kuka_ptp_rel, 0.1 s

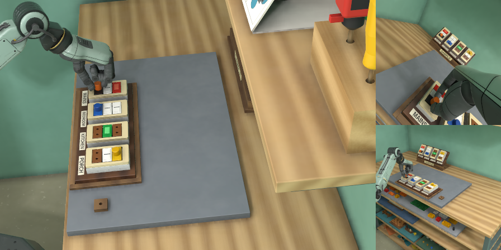R joints -15 -6 123 -9 -81 13, 512 99 85, 0 0 -100, 100 0 0, 5, tips 20 39 149, 22 71 150, 8 54 83, -14 50 75. Torso joints 687. Camera 460 -1171 1071, 16 72 -68, 96 -26 -5

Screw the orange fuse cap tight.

GRIP(7.6)
SET_thumb({thumb_x 0.2, thumb_y -2.2, thumb_z -0.4})
SET_index({index_x -0.4, index_y 2.3, index_z 0.0})
